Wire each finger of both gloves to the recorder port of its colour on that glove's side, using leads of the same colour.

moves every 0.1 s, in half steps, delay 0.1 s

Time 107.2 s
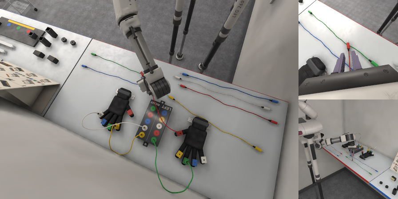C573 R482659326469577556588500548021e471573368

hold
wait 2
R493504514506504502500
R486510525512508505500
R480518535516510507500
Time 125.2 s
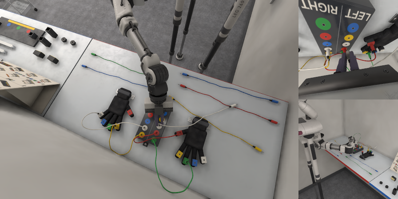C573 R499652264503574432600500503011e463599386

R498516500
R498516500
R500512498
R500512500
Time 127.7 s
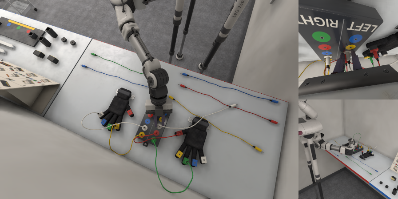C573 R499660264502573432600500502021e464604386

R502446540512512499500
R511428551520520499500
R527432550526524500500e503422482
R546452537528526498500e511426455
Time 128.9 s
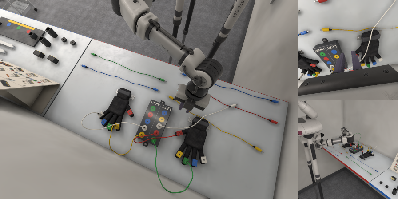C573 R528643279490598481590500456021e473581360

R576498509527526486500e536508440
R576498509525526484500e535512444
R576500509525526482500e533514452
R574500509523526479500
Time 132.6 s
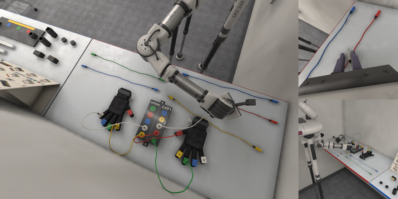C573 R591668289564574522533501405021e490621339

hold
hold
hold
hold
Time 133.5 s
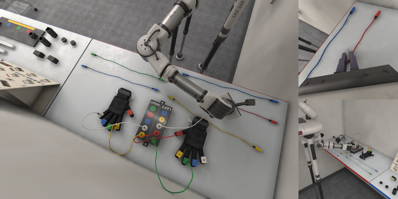C573 R591667289564573522533500405010e490621340

R491422485490496525500e506408468
R482416475488494531500e516400465
R469420454486492535500e524394463
R456434435486492537500
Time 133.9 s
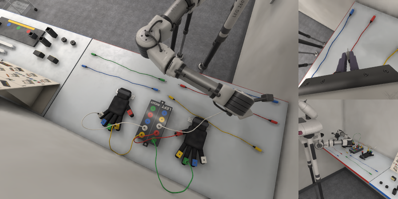C573 R589652286549585519536500407010e491605334

R445452418486492537500
R438460408484492537500
R432472402484494537500e546440473
R430474400484494537500e550444473
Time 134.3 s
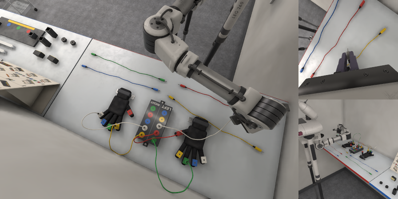C573 R578642269524596511541500409010e499589327

R430474398482492537500e552452475
R430476400482492537500e553462477
R430476400482492537500e555466479
R430476402480492537500
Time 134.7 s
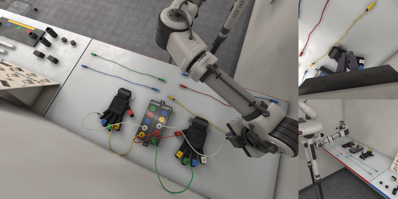C573 R564637249499600500545500411010e510579322

R436478408480492537500
R441484418480494537500
R454494437480494537500
R465506456478494537500e524490493
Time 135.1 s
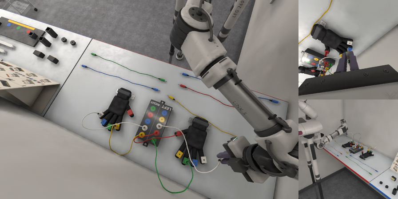C573 R552633231475596486549500413010e521575318

R481522479478494537500e512488501
R492538498478494535500
R500562508480494533500
R498578508482494529500
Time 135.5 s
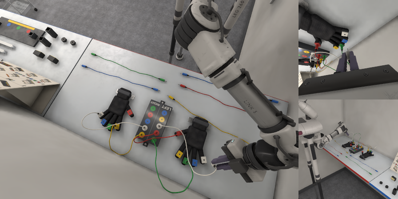C573 R548638228453584471552500415010e524574317

R498574504489496519500e511526491
R498554502
R500532500
R500516500500500500500
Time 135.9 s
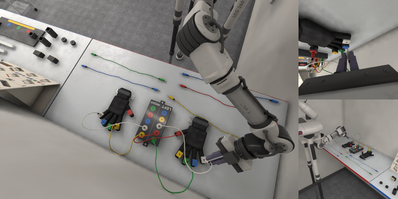C573 R548651228445575465554500416010e526578315

R500506500
hold
hold
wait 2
R502508500
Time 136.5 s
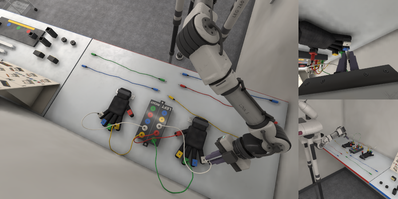C573 R548653228445575465554500416010e526580315

R502518502498500502500
R502520502
R500514500
R500512500
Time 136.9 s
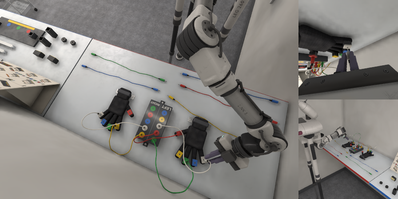C573 R548656229444575464554500416010e526581315

R500518500
R500524500
R500530500e506512496
R500532500
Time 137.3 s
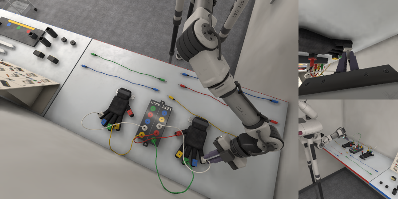C573 R548659229444574464554500416011e527584314

R500536502
R502532502
R502528502
R502516502
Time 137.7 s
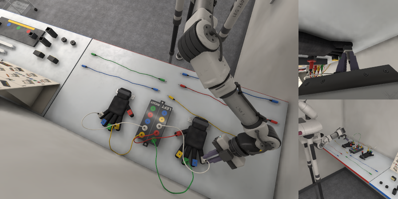C573 R548660228442573462554499416011e528585314

R502504502
R502502502
hold
hold
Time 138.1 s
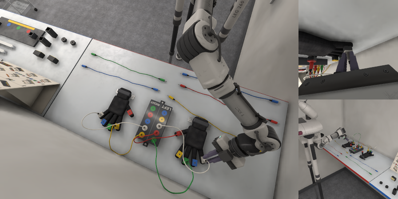C573 R548660228444574464554500416011e527585314

R502502502502500500510
hold
hold
hold
hold
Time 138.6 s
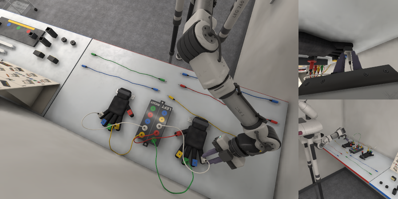C573 R548661229443574464554500416021e527585314

R500498500
R506488504500502498500
R517468511502504494500
R527446524507508488500e498466506
R528430540511514483500e489456511
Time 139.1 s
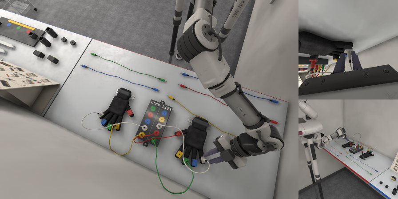C573 R550658230444575465553500415021e527583314

R509432555513518477500e465454522
R478452571514520471500e432462534
R449476579514522469500e407476546
R433492584514522469500e396484558
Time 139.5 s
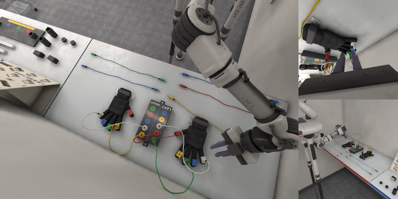C573 R552645240454586477544500410021e520575318

R427500586514522469500e394494566
R425500588512522467500e393498576
R425500588510522467500e395504586
R425500586508522466500e400510592
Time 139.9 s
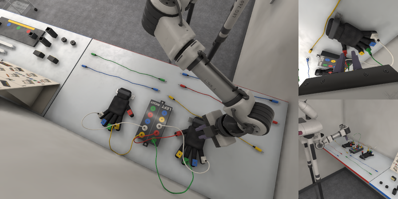C573 R538644257471595490530500405021e499572331

R425502586508522466500e406516600
R425500584508522466500e416520603
R427500584506522468500e423526610
R429498582504522468500e433528612
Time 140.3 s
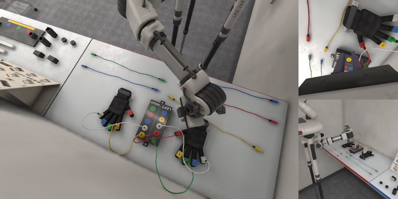C573 R522643274493600498515499401021e480575351

R429500582504520468500e441532619
R429498580502520466500e450534621
R429498580500520466500e460538622
R429498580500520468500e471540620
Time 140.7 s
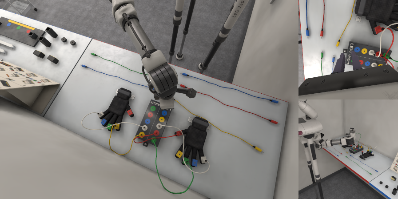C573 R508643290516599499501499400021e467581375

R431500580500520468500e481542615
R431502578498520468500
R436510570496520470500
R444520561496520470500
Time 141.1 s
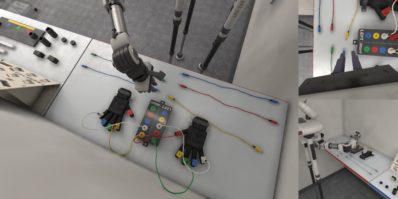C573 R493642306537593494486499401021e462590399

R459536546496518472500
R476554529494518472500
R489562513493516476500e510560533
R496554504495512482500e509548519
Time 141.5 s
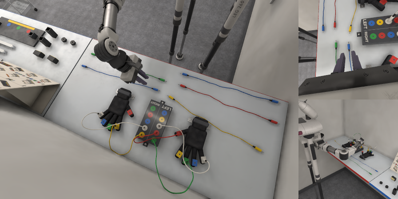C573 R484649316554583484473500404021e463603414

R500538500497508490500
R500522500
R500510500498502498500
hold
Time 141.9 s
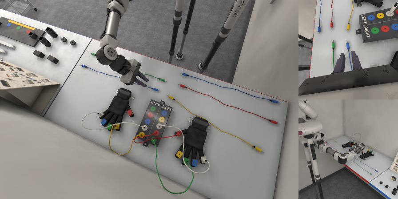C573 R483657316560577479467500406021e465611417

R500500500500500500500
hold
hold
hold
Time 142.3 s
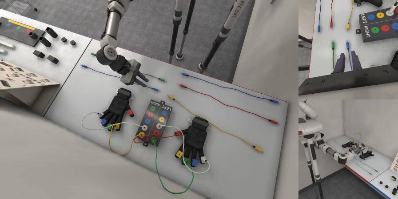C573 R483658316561577478467500406021e465611418

R516508493498500494500
R533518488495502486500
R545526485493504482500
R543528485493504484500
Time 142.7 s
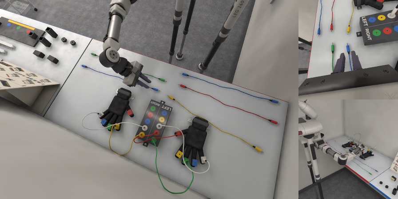C573 R488660315565572476466500406021e466614417

R537530488495502488500
R527532492498500492500
R516530495e504516496
R510526497e502508498
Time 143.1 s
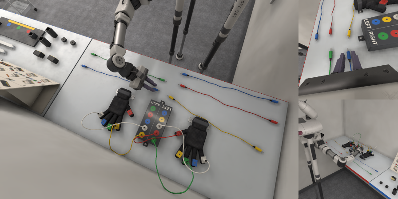C573 R494666313570566474465500406021e468622417

R504516498e502506500
Re500502500
R500500500
R500500500498500500479
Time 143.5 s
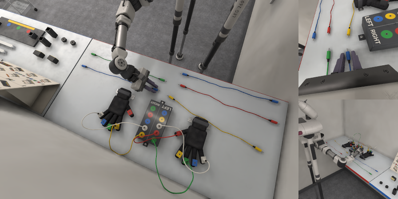C573 R495669312570566474465500406021e468624416

hold
hold
hold
hold
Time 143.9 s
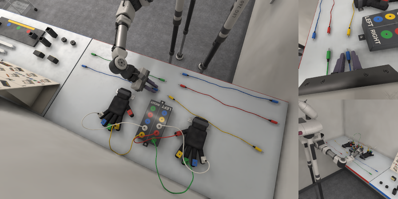C573 R495669312570566473465499406019e468624417

hold
hold
hold
hold
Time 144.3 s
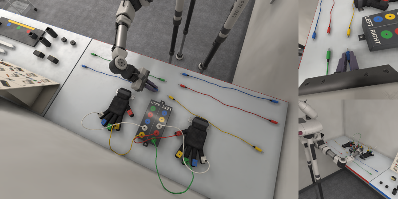C573 R495669312570566473465499406011e468624417

R500476500504494506500
R500450498507488514500
R500430496509482523500
R498426492508480527500e476414460
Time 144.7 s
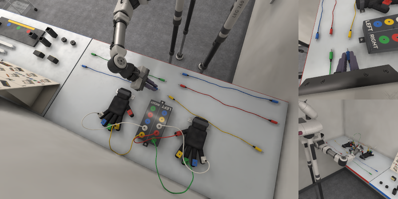C573 R495663312567571479470500405011e466620415

R497432488508478531500e479408449
R495444480506476532500
R496462474506476532500
R492474467504478532500
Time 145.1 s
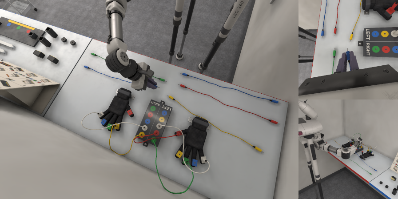C573 R495650309552585492485500401011e462603405

R492484465502478532500
R492488463502476534500
R492490461500476534500
R490492461498476534500
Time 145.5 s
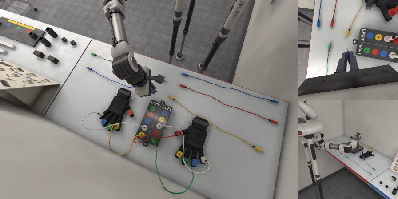C573 R494646302532595501502500400011e463592392

R490492463496476532500e511458453
R492490463496478532500e513458455
R492490461494478534500e515460455
R492492461494476534500e514468461
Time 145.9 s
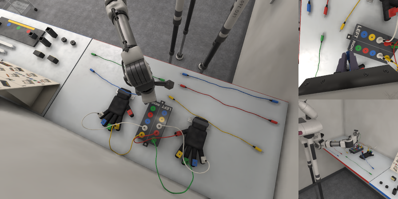C573 R492645294509600502517500402011e465583382

R490490461492476532500e514470467
R490488461490476531500e514470473
R490488461488476531500e514472475
R492490461488476531500e513474477
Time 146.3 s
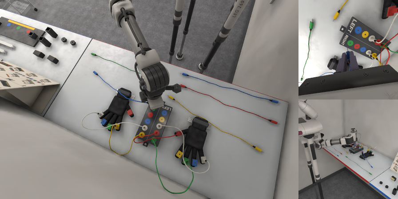C573 R490643286486599495534500406011e468577374

R492492461486478529500
R490490461486478529500
R490490461484476529500
R490490461482476529500
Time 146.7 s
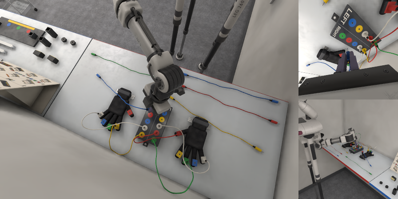C573 R488641279468593483548501412011e470573370

R492496463480476527500
R492508465480476527500e502496498
R492532473480476525500e498508500
R493552484483480523500e494526498
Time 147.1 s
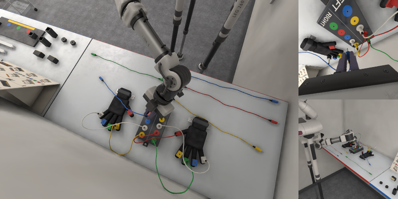C573 R487641271455582464562500422011e471571369

R494558494487486515500e492532500
R500550498494492508500e494530496
R500530500e496518498
R500516500e498510498
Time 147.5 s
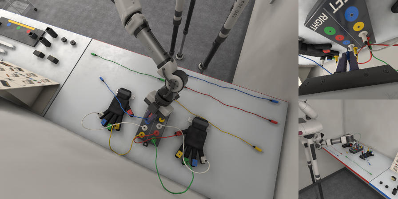C573 R486652270451574454569500428011e470577368

R498506500e500504498
hold
hold
hold
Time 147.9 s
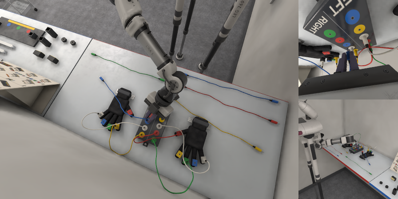C573 R486653269451574454569500427011e470578368

hold
R500506502498500502500
R500514502
R500516502
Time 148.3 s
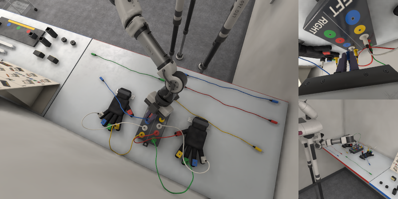C573 R486654270451574454569500427011e470578368

R500514500
R500514500
R502518500
R502522500e500510494
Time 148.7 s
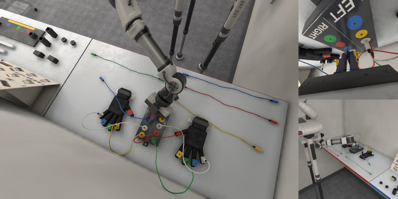C573 R486657270451573453569500427011e469581368

R500528502500500500500e500512494
R500532502e500516494
R500536502e498520496
R502532502e500512494
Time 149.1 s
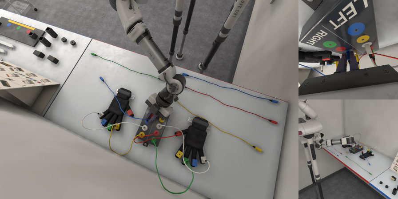C573 R486660270449572452569500427011e469583367

R502530502e500508496
R502516502
R500504502
R500502502
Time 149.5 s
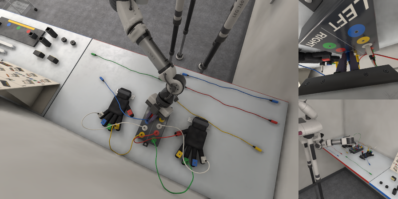C573 R486661270450572452569500427011e470583366

hold
hold
R502502502502500498510
hold
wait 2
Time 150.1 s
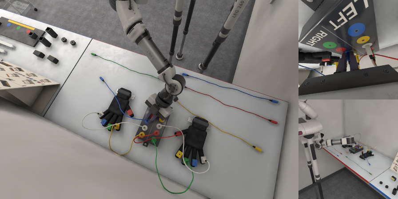C573 R486661270451573453569500428011e469583367

hold
hold
R506490504502498498500
R517472513504492496500
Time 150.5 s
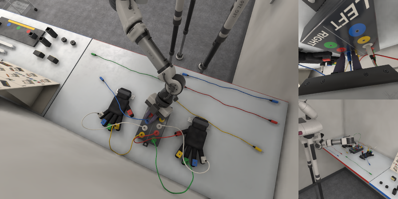C573 R486661270451574453569500427021e469583367

R522448525508486493500
R526430540513480487500e497436554
R513434545517476485500
R493452544521474483500e494458572
